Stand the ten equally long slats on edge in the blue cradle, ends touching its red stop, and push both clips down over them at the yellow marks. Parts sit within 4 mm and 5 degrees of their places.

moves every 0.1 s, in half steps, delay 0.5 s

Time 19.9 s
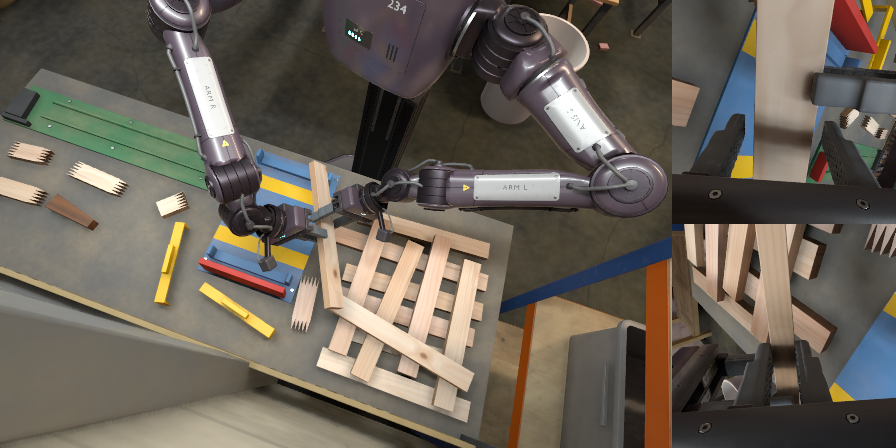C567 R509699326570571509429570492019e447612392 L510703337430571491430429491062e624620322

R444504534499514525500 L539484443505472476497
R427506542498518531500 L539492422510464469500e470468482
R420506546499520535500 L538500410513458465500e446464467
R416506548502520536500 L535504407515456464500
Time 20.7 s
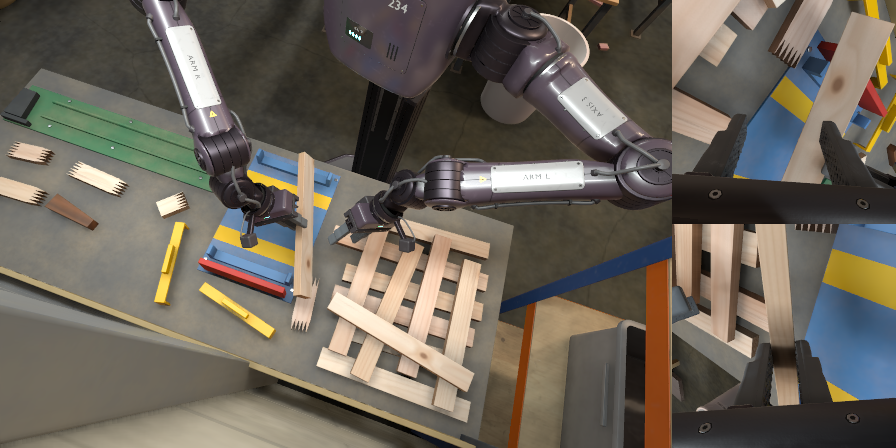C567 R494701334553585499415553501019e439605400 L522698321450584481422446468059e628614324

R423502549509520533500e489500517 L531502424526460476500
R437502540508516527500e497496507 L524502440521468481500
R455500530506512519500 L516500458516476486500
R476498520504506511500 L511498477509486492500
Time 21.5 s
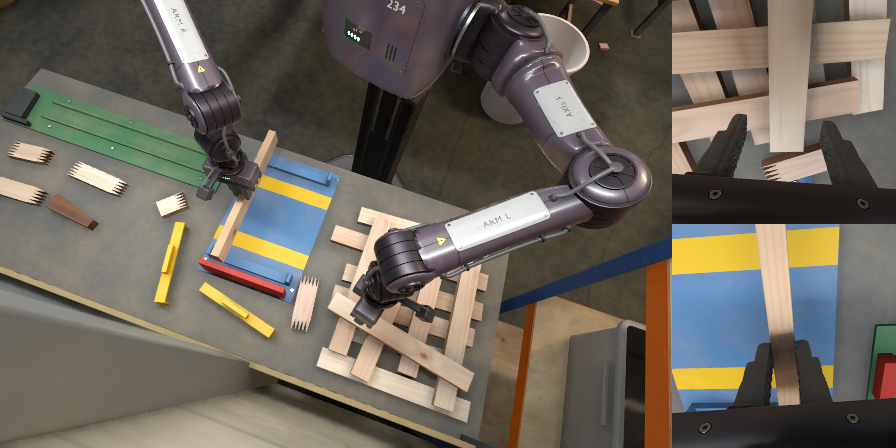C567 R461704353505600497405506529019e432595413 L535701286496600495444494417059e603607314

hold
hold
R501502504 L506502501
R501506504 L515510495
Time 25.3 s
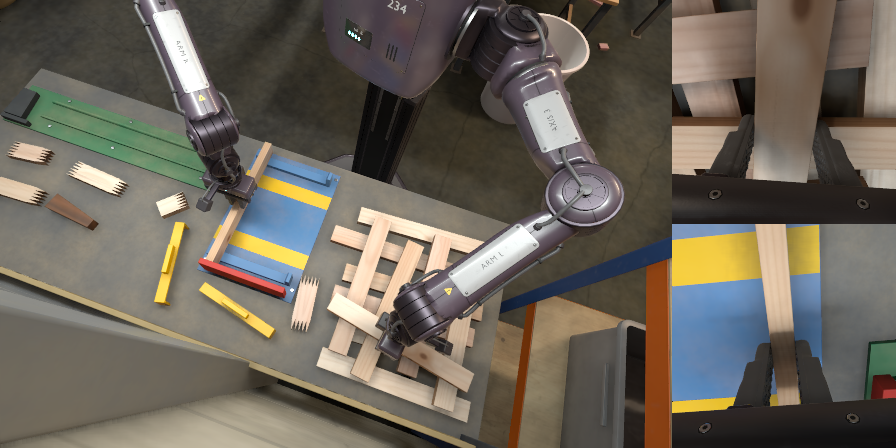C567 R456719354500600500405500532025e431605410 L550723274500600500450500413045e602616313

R504448499500500498500 L497466507498500500500
R515432495498498492500 L493454514494506501500
R530428486495494487500 L482448530489514506500
R546436476494488481512 L468448550486522511500
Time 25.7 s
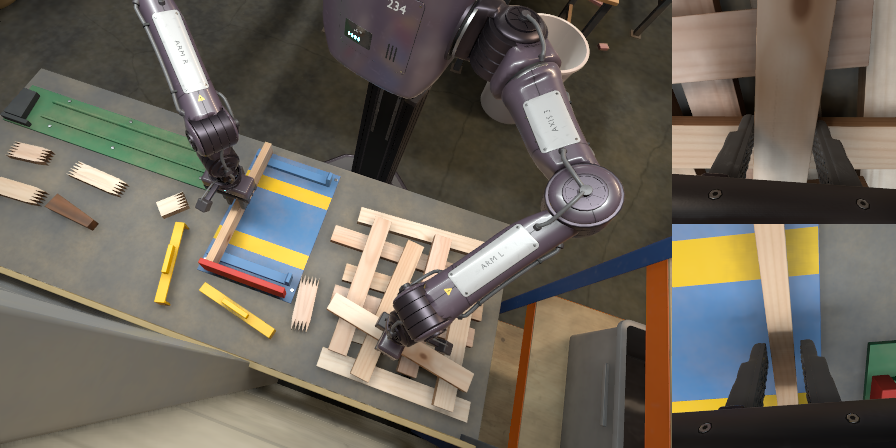C567 R455719354500600500405500532027e431605410 L550723274500600500450500413044e602616313

R561452469492486473500 L454452571481532516500
R572472462493484467500 L445460585476540520500
R573488460493484467500e509518476 L440470593474544524500e539498520
R573494460493484467500 L437482597477544527500e536504517
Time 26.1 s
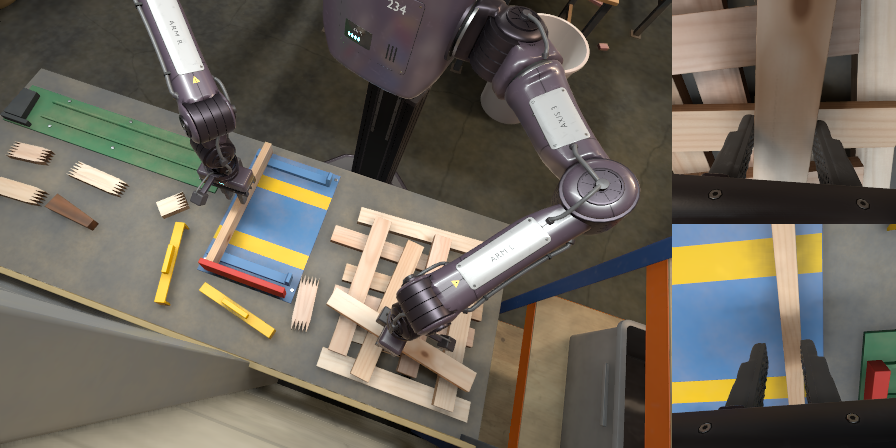C567 R457708353503600499405503532027e431599413 L549717275499600498448498414044e605614314

R574496462495482466500 L435490600482544530500e532516514
R574496462497482466500 L436494602484544532500e527518513
R576494461497484466500 L436494602487544534500
R572494464497484466500 L438494601489544533500
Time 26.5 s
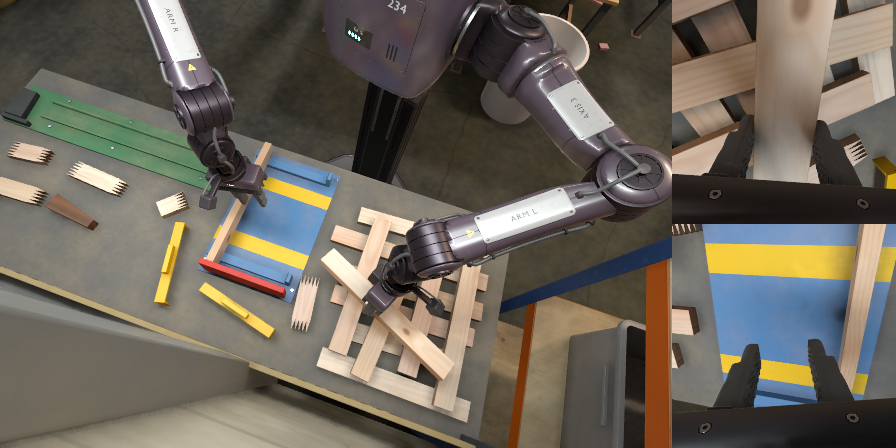C567 R470697345522597495405523521039e430598413 L540707290485598485431479430044e616611318

R567496467499484467500 L443494596491542533500
R560498473500488473500 L451494586494536530500
R551502481500492480500 L463496565496526521500
R539506490499494486500 L476496542499516515500
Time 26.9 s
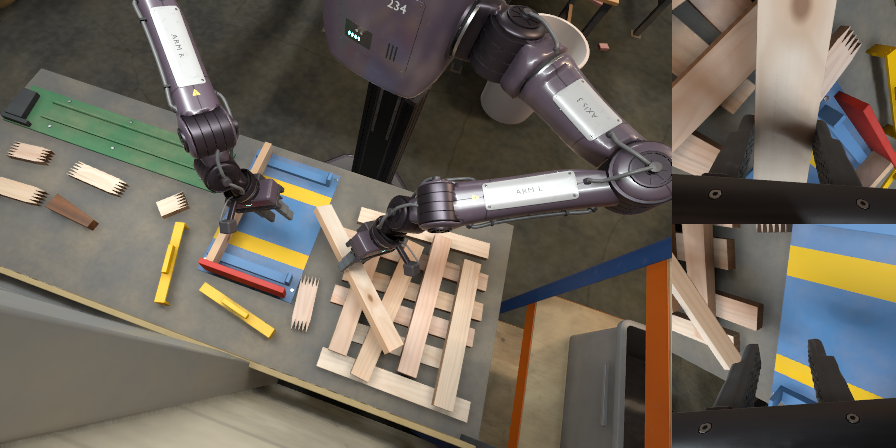C567 R488696335550587497414550506039e434604407 L524704314455587481420451465044e624613322

R526512499 L489498523500510508500
R517514504
R509508504
R505504503
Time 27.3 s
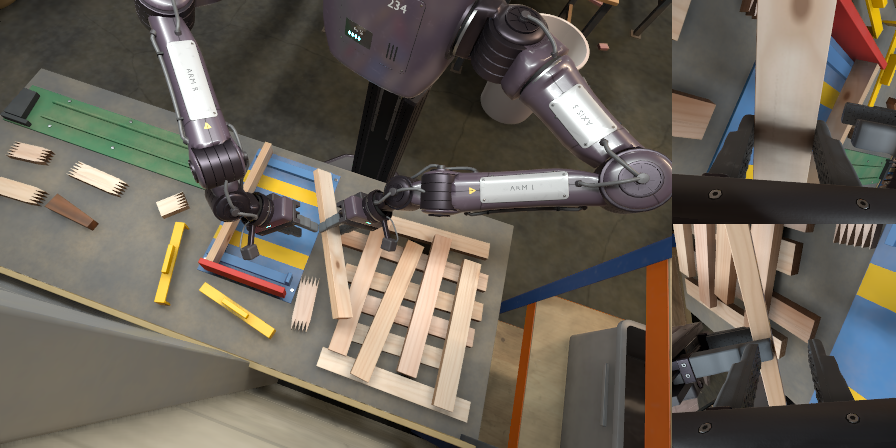C567 R503696327568574504426568498039e440612398 L512703333432573492427432491044e627618323

hold
hold
hold
L499498504
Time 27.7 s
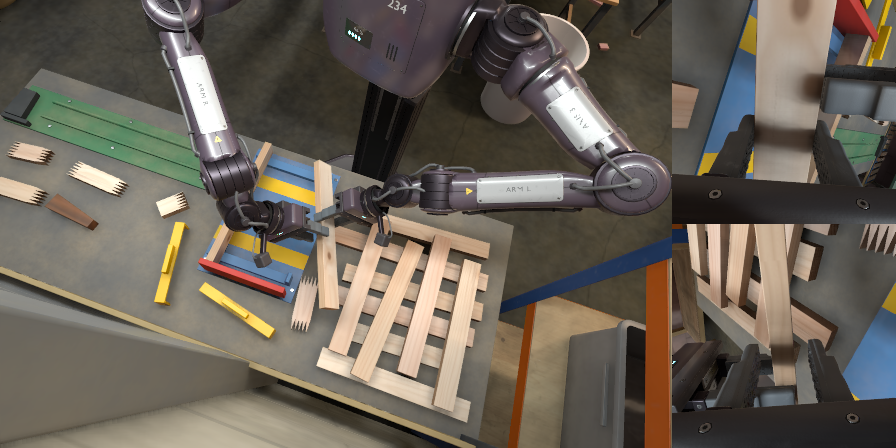C567 R508699326571571505430571496039e443616395 L510703337428570496430428496044e626620323

hold
R499498504
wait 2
R501498504500500500462
L500498502
hold
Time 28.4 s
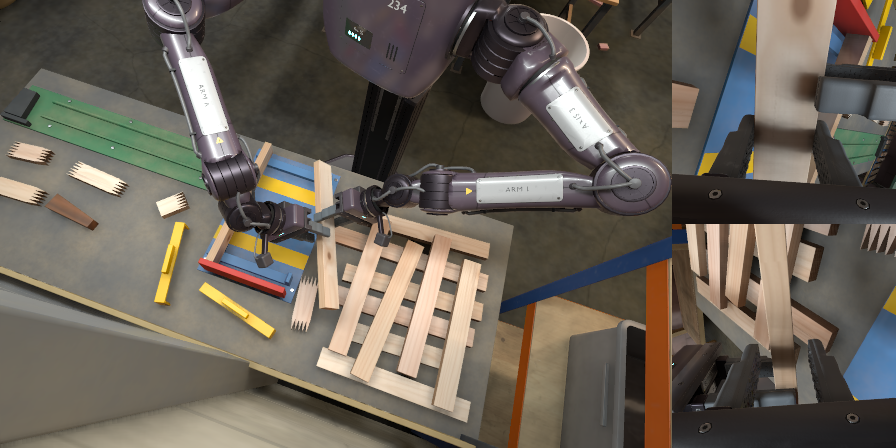C567 R509699326571571505430571496039e444616395 L510703337429570496430428496044e626620323

hold
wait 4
L500498502500500500518
hold
hold
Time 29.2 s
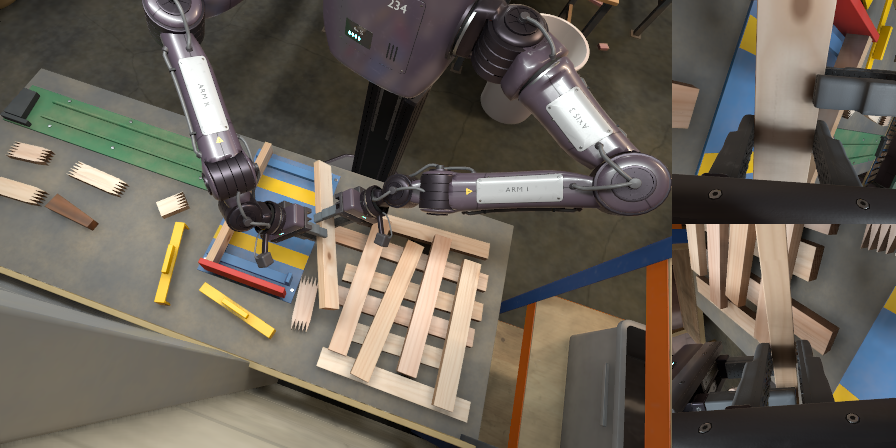C567 R509699326571571505430571496019e444616395 L510703337429570496430428496044e626620323

hold
R499498504
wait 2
L503496505
L507492505
R491498508499502504500 L519486502499502494500
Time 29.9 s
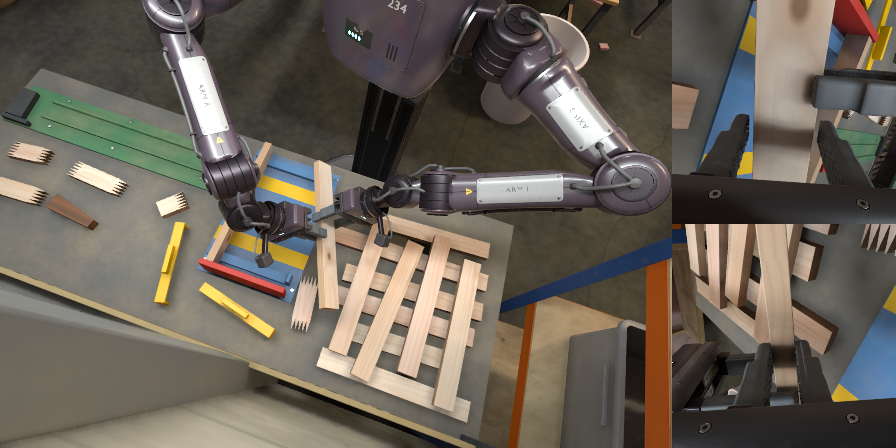C567 R509699326571571505429571496019e444616395 L510703336429570496430428496056e626620323

R479500515498504511500 L533480501500504490500
R457504530500510518500 L545484499500510480500e519476510
R435506542500516531500 L556492494499518467497e502470500
R415508551502520540500 L561502489497522458500
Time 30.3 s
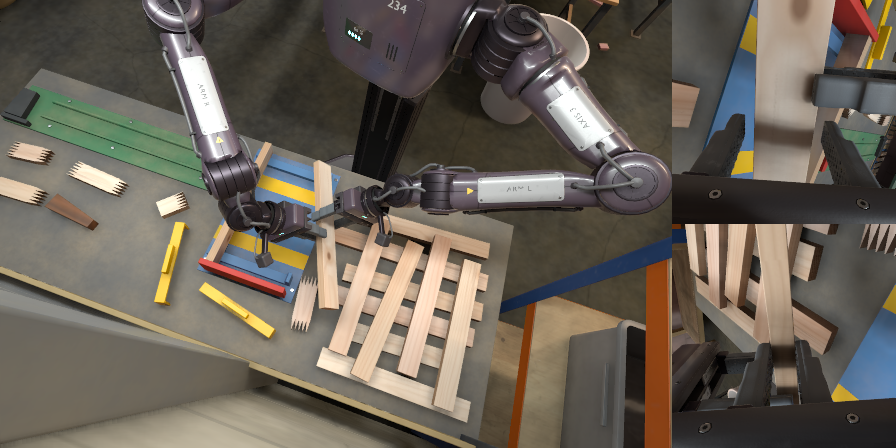C567 R509699327571571505429571496019e443616395 L510703337429570496430428496062e626620323

R402510558504522546500 L563512487495524450500
R399510562506522550500 L564516482493526446500
R399508564508524549500e491454524 L561516479491526447500
R407506561510522545500 L557516480490522453500
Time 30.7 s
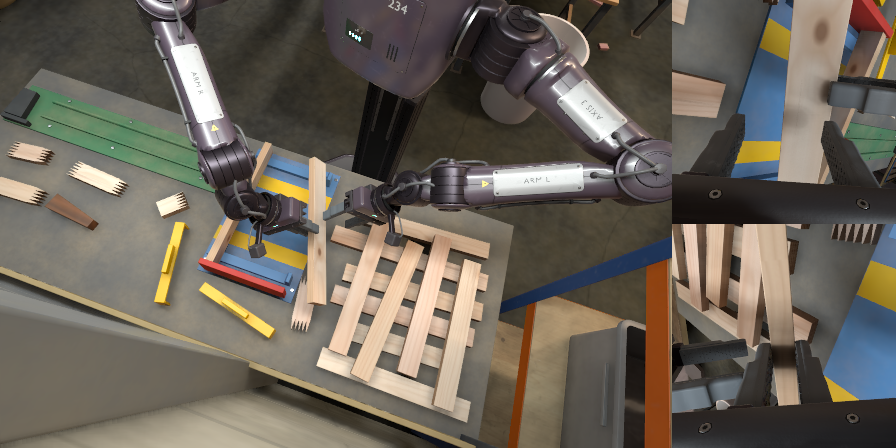C567 R502700331562579500421562500019e440614398 L519700336437578500422437500062e631617326

R416504555511518541500 L552514483489520457500
R437502542509514531500 L540510487491516467500
R461502529506510519500 L525506493493512479500
R481500516504506509500 L512502498496506491500
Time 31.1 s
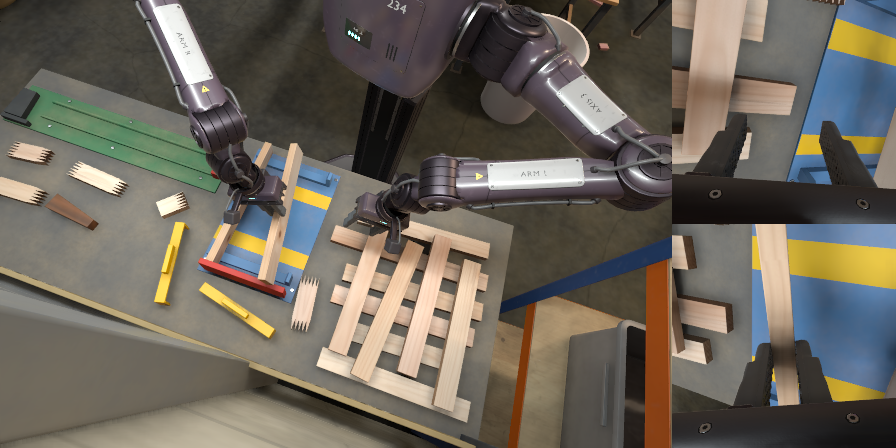C567 R480703343530595495406530516019e432605408 L532702332470595505407469518059e625611322

R495498507 L504500501497502497500
hold
hold
L498498502
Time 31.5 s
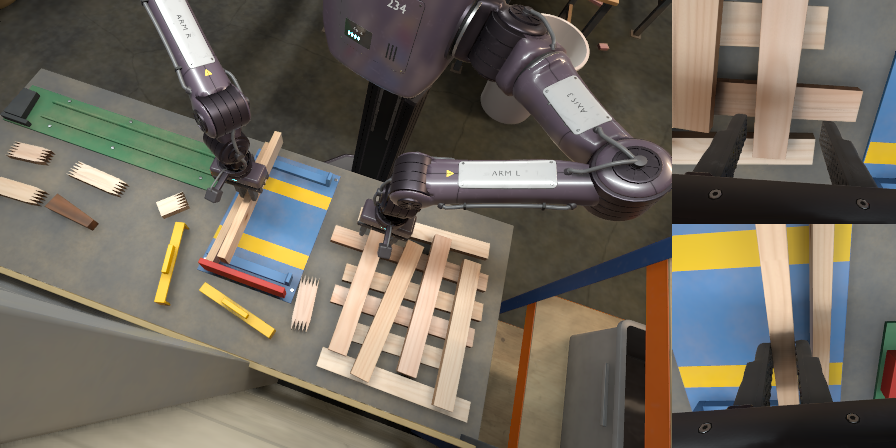C567 R464704353503600499405503530019e432598411 L542705328497600501405497532059e611606316

hold
hold
hold
hold
R502498502 L503498503
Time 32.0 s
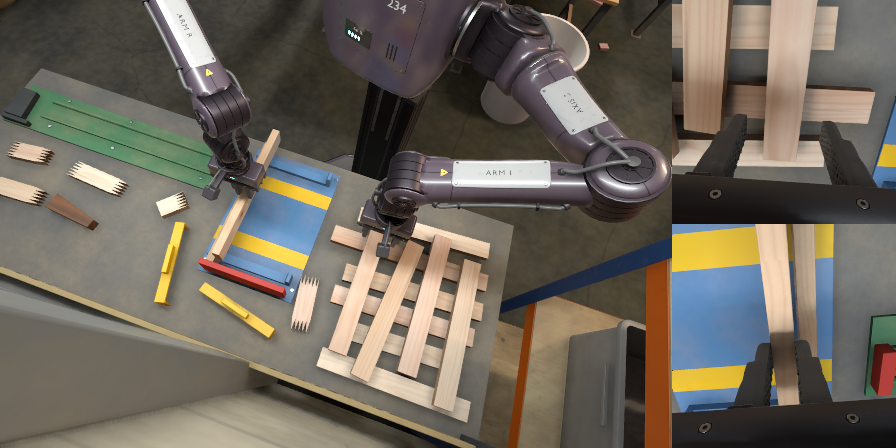C567 R463704354500600500405500532019e432598411 L543705328500600499406500534059e609605316

hold
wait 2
R498500502 L497504495
R498504502 L493510485
R498512502 L487520470e480502494
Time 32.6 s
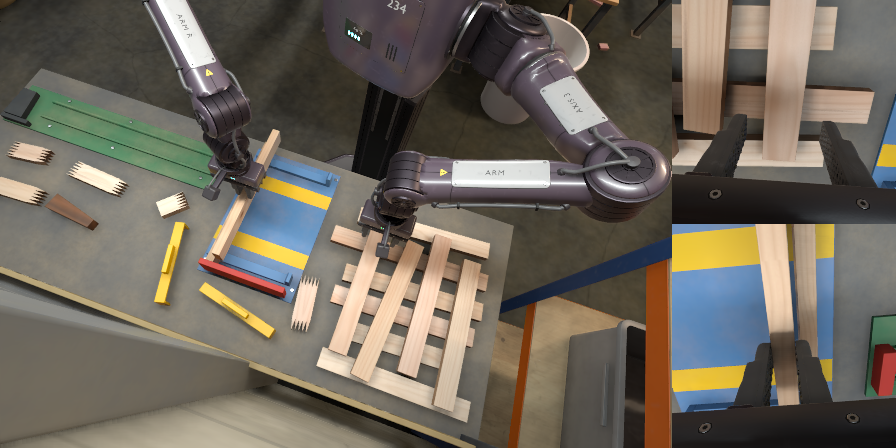C567 R463704354500600500405500532019e432598411 L543705328500600499406500534059e609605316

R500516502 L483530457e472504492
R500522502 L481542451
R498526502 L482550453500500502500
R499528504 L487554466
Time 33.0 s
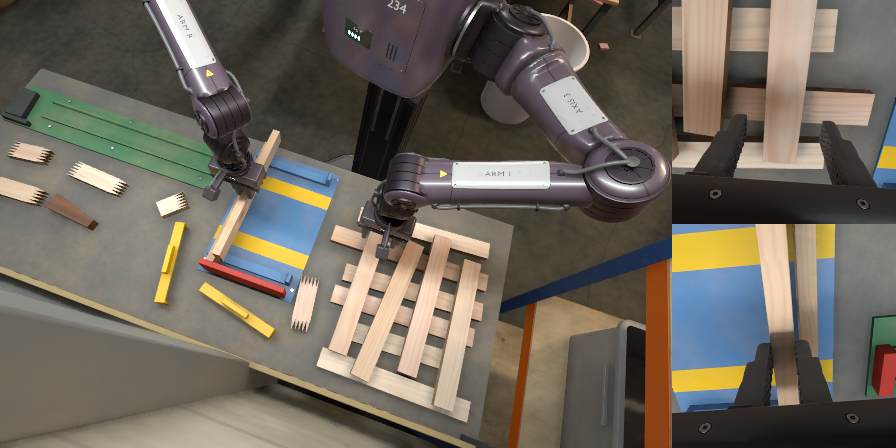C567 R463705354500600500405500532019e432598411 L543706327500600499406500534059e609606316

R498524502 L492550481
R495522503 L496542493e487536495
R490518502 L500534500e494534499
R489512498e506506491 L501524504
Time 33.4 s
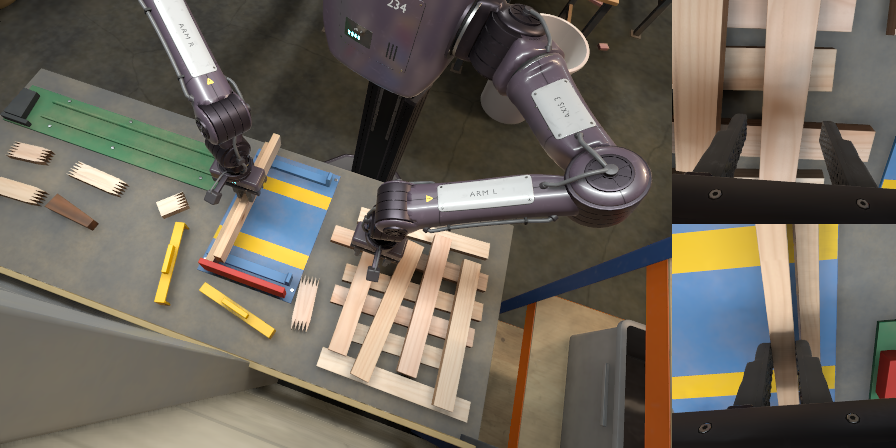C567 R463708354500600500405500532019e432600410 L540713318501600500406501534059e604607314

R491506494 L500512502
R492502493 L500504502
R496504499
hold
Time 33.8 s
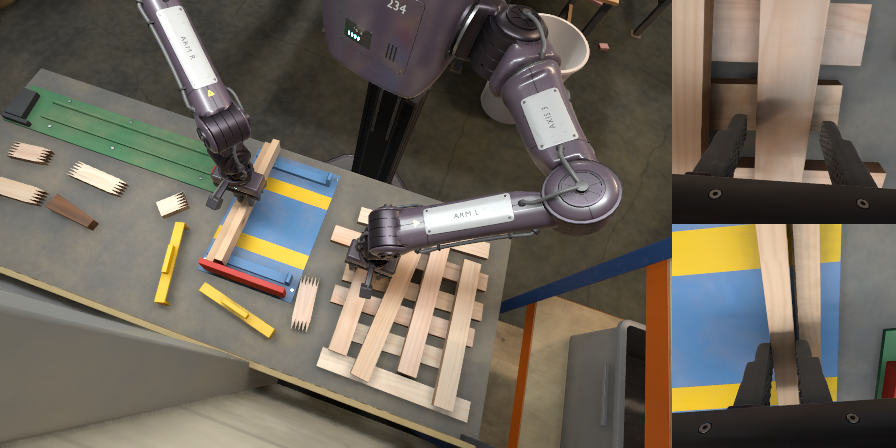C567 R461715354500600500405500532019e432603409 L538725313500600500406500534059e600614313

hold
hold
hold
hold
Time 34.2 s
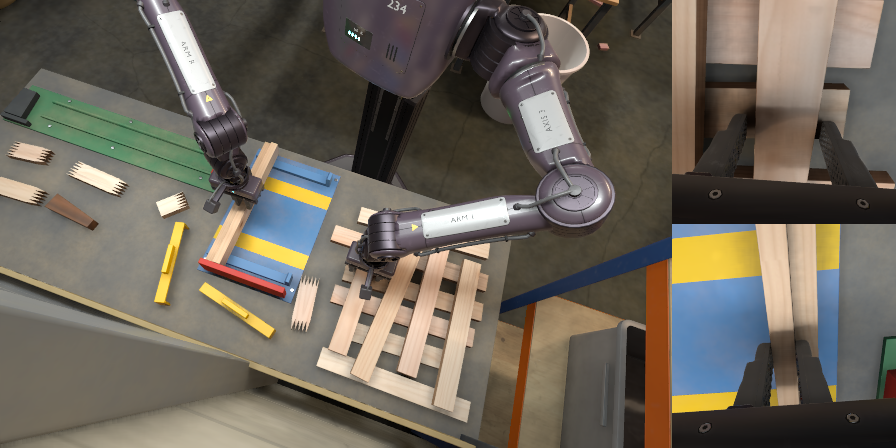C567 R460717353501600500405501532019e433604408 L538728313500600500406500534059e599616313

L498498500
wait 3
R500500502500500500500
hold
hold
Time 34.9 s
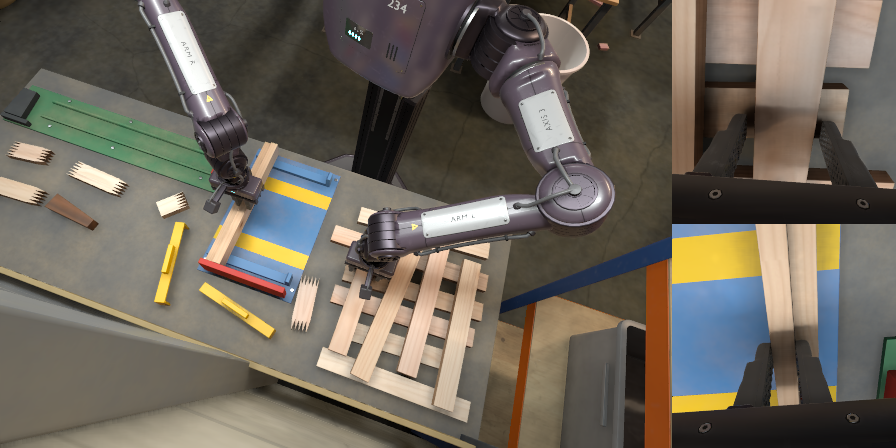C567 R460717353501600500405501532019e433605408 L538728313500600500406500534059e599616313

hold
R500498502
hold
hold
hold
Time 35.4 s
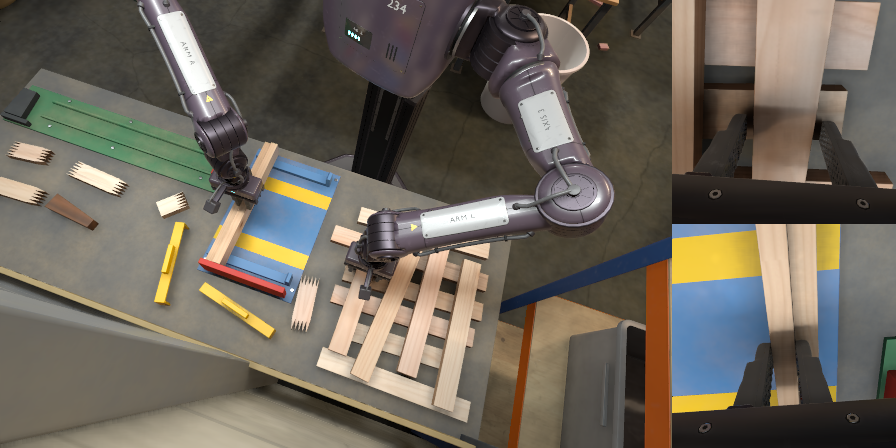C567 R460717353501600500405501532019e433605408 L537728313500600500406500534059e599616313

R500498502500500500510 L500498502500500500460
R500498502500500500508 L500498502500500500460
L500500502500500500460
L500500502500500500460
L500498502500500500460
L500498502500500500490
L500498502500500500490
R498488502 L500490502500500500490
R498474498 L501480504
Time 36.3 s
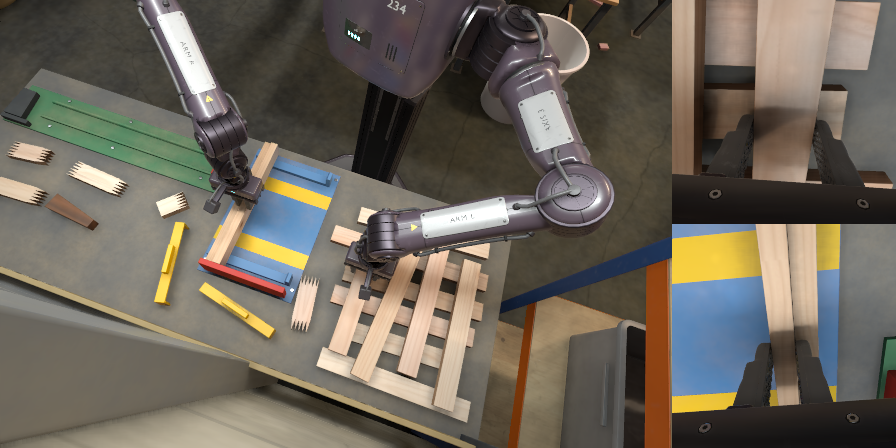C567 R460717353501600500405501532019e433605408 L537728312500600500406500534047e599616313

R503456497 L499464504
R517440494496498493500 L494450509501498506500
R539432481494498481500 L484438520505498515500
R561436471492498471512 L470436533509498525500
